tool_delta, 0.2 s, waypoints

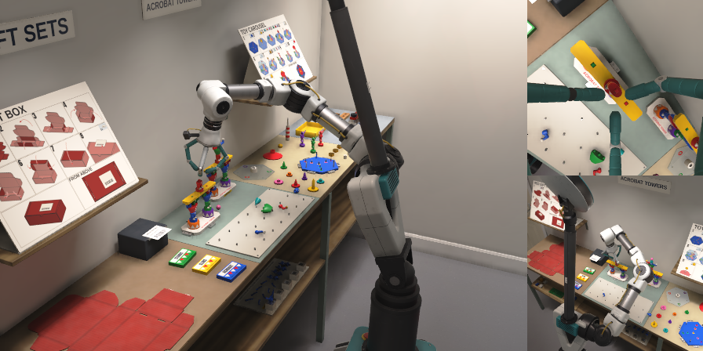R -215 831 1861, -25 96 13, 8 -11 99, 28, tips 0 -21 167, 18 10 168, -18 11 167. Camera 1002, 0 40 91, 100 0 0

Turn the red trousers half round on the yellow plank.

R501500505509478503500t500500500i500500500m500500500
